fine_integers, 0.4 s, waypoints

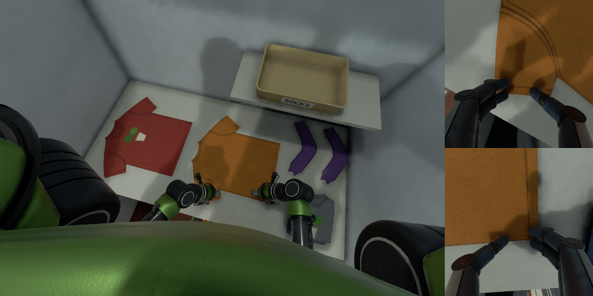R 258 -140 25, 0 -1 -100, -7 -100 1, 32, tips 0 -25 145, 12 24 146, -12 24 146. L 209 103 24, 0 0 -100, 47 -89 0, 32, tips 0 25 145, 12 -24 147, -12 -24 147. Base. Camera 87 11 891, 39 7 -92, 19 -98 0
25841,-14023,2481,31328,-1120,8,3160,0,-2471,14506,1151,2399,14641,-1151,2399,14641,20905,10274,2429,-30492,-7529,39,3159,0,2511,14539,1151,-2358,14654,-1152,-2359,14654,0,0,0

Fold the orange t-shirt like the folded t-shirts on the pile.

26220,-14030,1745,31331,-1117,18,3189,0,-2499,14512,1152,2435,14650,-1151,2435,14650,20872,10296,1714,-30498,-7513,36,3189,0,2537,14505,1152,-2393,14663,-1152,-2394,14663,-1,0,0
